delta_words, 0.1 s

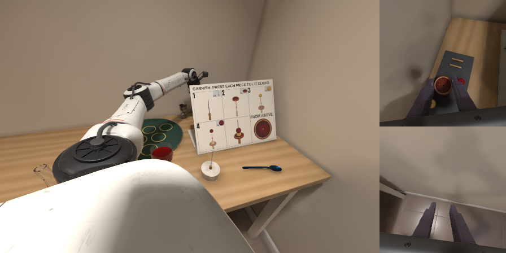R 506 225 -181, 39 91 12, 30 0 -95, 34. L 105 359 757, 42 84 35, 63 1 -78, 41. Base. Head 63 34. Camera 423, 0 56 83, 100 0 0

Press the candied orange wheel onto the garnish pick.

R right 0 L left 1 up 51 near 16 tipnear 1 cw 7 close 10 B500500500
